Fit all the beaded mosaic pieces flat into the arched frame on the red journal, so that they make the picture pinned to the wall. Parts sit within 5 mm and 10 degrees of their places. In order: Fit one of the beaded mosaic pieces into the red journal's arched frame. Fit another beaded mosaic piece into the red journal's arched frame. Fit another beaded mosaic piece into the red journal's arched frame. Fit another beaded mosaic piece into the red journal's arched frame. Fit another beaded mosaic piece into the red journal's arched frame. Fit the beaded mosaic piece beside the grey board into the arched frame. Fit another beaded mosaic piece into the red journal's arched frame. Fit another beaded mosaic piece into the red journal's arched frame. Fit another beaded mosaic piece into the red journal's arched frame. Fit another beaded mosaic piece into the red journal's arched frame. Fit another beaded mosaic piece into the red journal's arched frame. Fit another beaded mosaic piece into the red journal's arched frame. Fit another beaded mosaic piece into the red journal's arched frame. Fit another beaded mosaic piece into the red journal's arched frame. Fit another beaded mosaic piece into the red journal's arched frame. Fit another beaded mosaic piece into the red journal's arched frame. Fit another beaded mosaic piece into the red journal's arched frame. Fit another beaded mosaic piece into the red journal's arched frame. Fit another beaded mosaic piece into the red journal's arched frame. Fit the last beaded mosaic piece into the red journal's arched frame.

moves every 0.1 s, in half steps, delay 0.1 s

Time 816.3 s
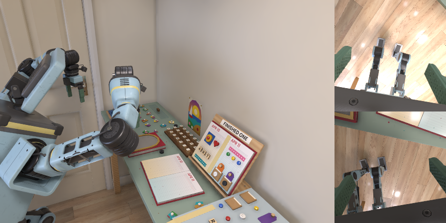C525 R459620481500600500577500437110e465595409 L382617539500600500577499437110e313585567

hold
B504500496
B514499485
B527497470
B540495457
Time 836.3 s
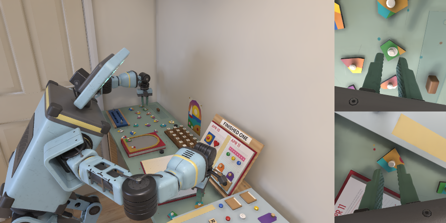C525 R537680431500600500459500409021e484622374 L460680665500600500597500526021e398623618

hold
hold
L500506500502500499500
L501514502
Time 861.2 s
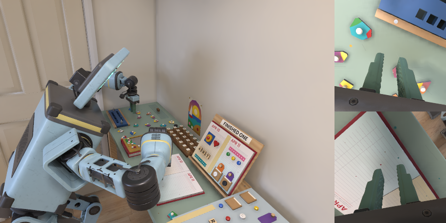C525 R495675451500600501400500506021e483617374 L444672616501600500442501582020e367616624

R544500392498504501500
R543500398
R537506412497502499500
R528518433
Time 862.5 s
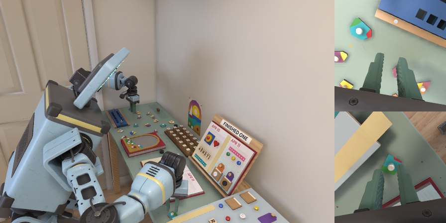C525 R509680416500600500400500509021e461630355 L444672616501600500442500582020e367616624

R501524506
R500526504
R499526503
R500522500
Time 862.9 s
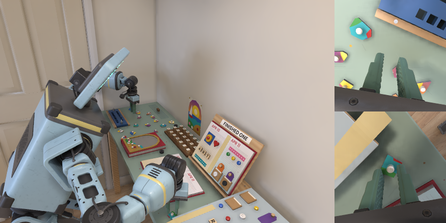C525 R509685417499600500400499509021e462630355 L444672616501600500442500582020e367616624

R500514500
R500504500
hold
R500500500500500500487
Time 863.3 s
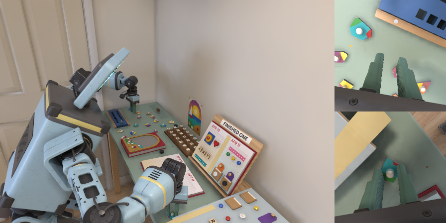C525 R509688418499600500400499509021e462631355 L444672616501600500442500582020e367616624

hold
hold
hold
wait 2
R500490500
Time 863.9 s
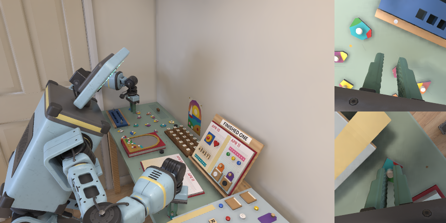C525 R509689418499600500400499509011e462631355 L444672616501600500442500582020e367616624

R500478500
R497460504500498500500
R497444511500492500500
R488444529500480500500
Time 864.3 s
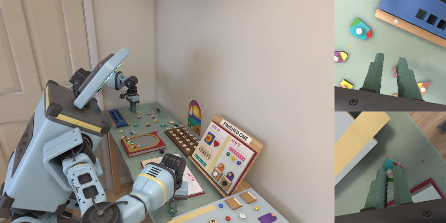C525 R508682418499600500400499507011e462630355 L444672616501600500442500582020e367616624

R478456548500466500500
R469474573498450501500
R463488592498440501500
R456498605500436500500e567464557
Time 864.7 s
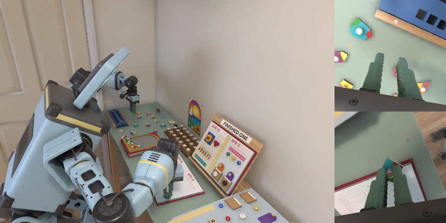C525 R503674431499600499403499477011e469626360 L444672616501600500442500582020e367616624

R453500611502434499500e570454571
R452498614501434502500e575458585
R454500613501434502500e573464602
R452500614501434502500e567464612
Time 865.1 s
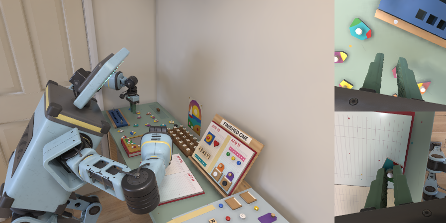C525 R491673459499600499431499428011e489616381 L444672616501600500442500582020e367616624

R451500612500434500500
R452500614502434499500
R454500613503434501500
R454500613501434502500e525484632
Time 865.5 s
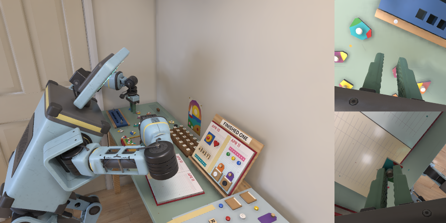C525 R480673484500600499475499403011e501611409 L444672616501600500442500582020e367616624

R452500614500434500500
R452500614502434499500
R452500614503434501500
R454500613501436502500e484504622
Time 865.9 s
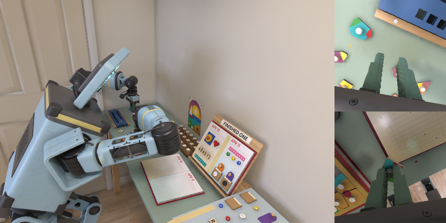C525 R470674509500600499525499403011e502610439 L444672616501600500442500582020e367616624

R452500614500434500500e474506621
R452500614502434499500e463506617
R455500610502434499500
R460498599502438499500
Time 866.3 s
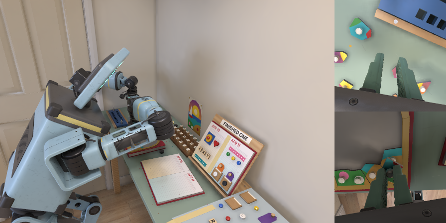C525 R460674531500600499564499423011e497611459 L444672617501600500442500582020e367616624

R466502584500444500500
R477510562500458500500
R485520540502472499500
R494522519503486501500
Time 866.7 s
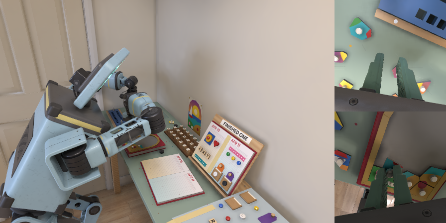C525 R453675547500600499588499453011e488615477 L444672617501600500442500582020e367616624

R498518505
R501510502500498500500
hold
hold
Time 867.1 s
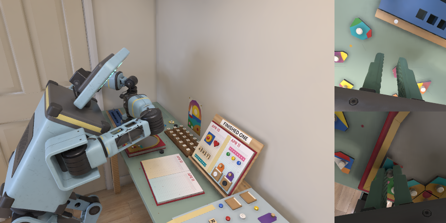C525 R452678549500600500590500457011e486617479 L444672616501600500442500582020e367616624

hold
R502508499502502499500
R502516499
R502514499
R502508499
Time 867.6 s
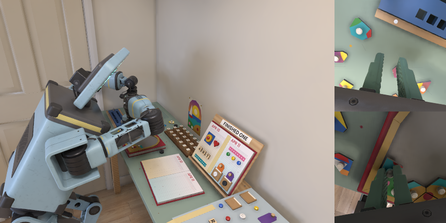C525 R452680549500600500590500456011e487618479 L444672616501600500442500582020e367616624

R500508500
R500510500
R499510503
R497506504
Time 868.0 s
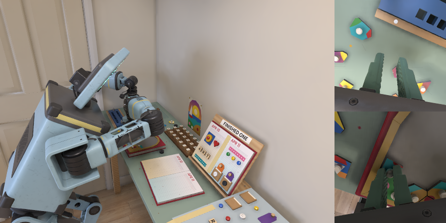C525 R453682549501600500590500456011e487619479 L444672616501600500442500582020e367616624

R496502502
hold
R498502501
hold
R498502501500500500507
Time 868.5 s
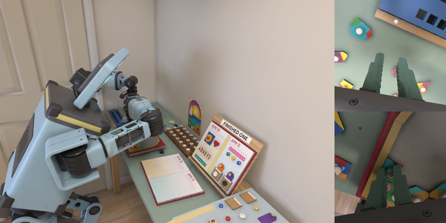C525 R452683549501600500590500456011e486620479 L444672616501600500442500582020e367616624

hold
hold
hold
R502498499
R502490499 L504500491
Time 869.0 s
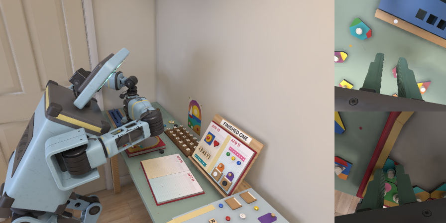C525 R452683549501600500590500456018e486620479 L444672616501600500442500582020e367616624

R504478498 L508500477
R504464495500502500500 L514504458
R508456489500502500503 L520512444
R517464473 L521526446e532490496
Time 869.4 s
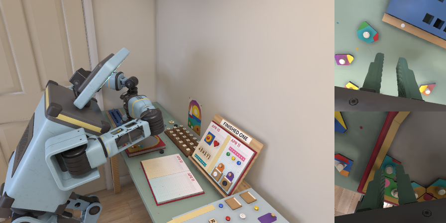C525 R453679549501600500590500456018e487617479 L446672612501600500442500582020e369616624

R529480453500502500500 L517536455e532496496
R542492430500504500500 L512532471
R552498415500504500500e546488412 L505522488
R558500405500504500500 L501512497
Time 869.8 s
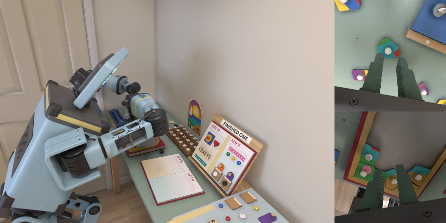C525 R460673536501600501589500454021e495613463 L450679602501600500442500582020e376616623

R562498399500504500500 L499504498
R562500396498504501500
R562500396498504501500
R561502397498504501500e513502384
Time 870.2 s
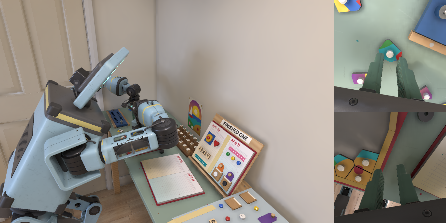C525 R474673514500600501587500451021e503614438 L450680601501600500442500581020e376616623

R561500397498504501500
R561500397497504499500
R562500399497504499500
R558500405498504501500e480510395
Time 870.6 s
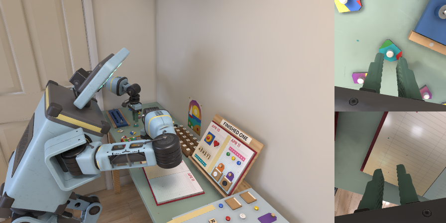C525 R486673494500600501586500449021e503616418 L450680601501600500442501582020e375616623

R553500413e475508407
R540500431500504500500e476504429
R530500450e482508453
R517500473e489502476
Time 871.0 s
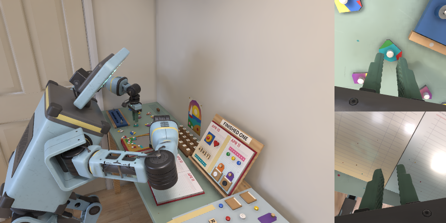C525 R497673475500600501584501446021e498618397 L450680601501600500442500582020e376616623

R508500489e496500493
hold
hold
R500500500
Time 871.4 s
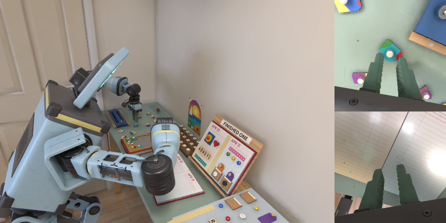C525 R500673471500600500584501446021e497618393 L450680601501600500442500582020e376616623

hold
hold
L502508499
L502516499
L503522501
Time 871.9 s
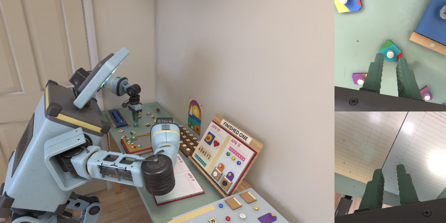C525 R500673471500600500584500446021e496618393 L450682601501600500442500582020e376617623

L501526502
L500526500
L500522500
L500512500
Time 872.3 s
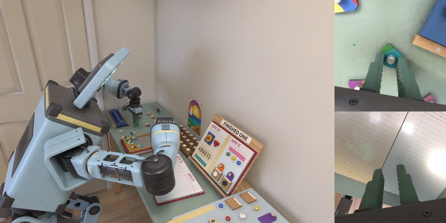C525 R500673471500600500584500446021e497618393 L450687601501600500442500582020e377618623

hold
hold
L500500500500500500487
hold
hold
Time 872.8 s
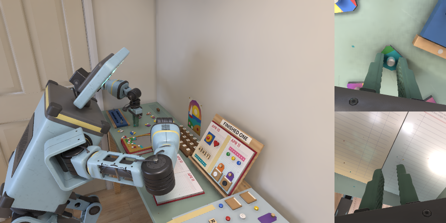C525 R500673471500600500584500446021e497618393 L450688601501600500442500582011e377619623

hold
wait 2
L500492500
L500478500
L500458496502504499500
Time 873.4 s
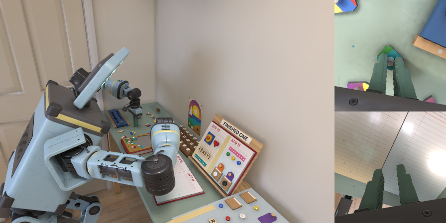C525 R500673471500600500584500446021e497618393 L450686601501600500442500582011e377618623

L501446488500508500500
L504446469501520502500
L507456449501532502500e523474492
L511474424500546500500e539476488
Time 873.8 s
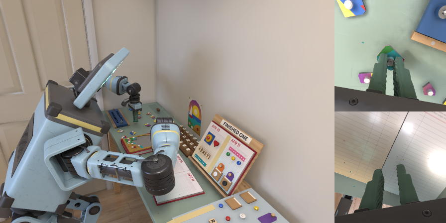C525 R500673471500600500584500446021e497618393 L451675596501600501452500588011e379613622

L513490402498558501500e553480485
L516498390500564500500e567482480
L516500382500564500500e578480472
L515502381498564501500
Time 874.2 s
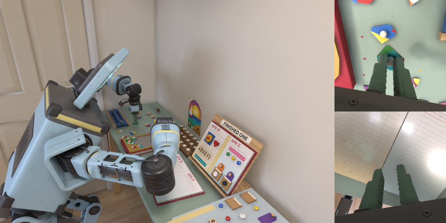C525 R500673471500600500584500446021e497618393 L453673578500600501488499599011e388610619

L517500384498562501500
L516500394498560501500
L513502409498556501500
L508510434499542498500e548496467
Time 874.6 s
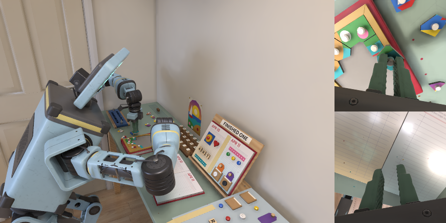C525 R500673471500600500584500446021e497619393 L457673552500600501535499594011e407608611

L505518459499526498500
L503520480500514500500
L502518495
L500512500
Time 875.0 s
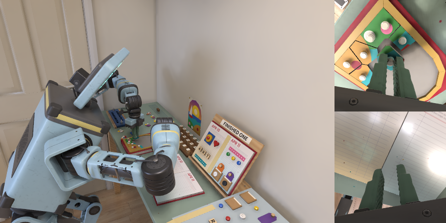C525 R500673471500600500584500446021e497619393 L458677542500600501556499583011e416608605

hold
hold
hold
L503504501497500499500
L504510503497498499500
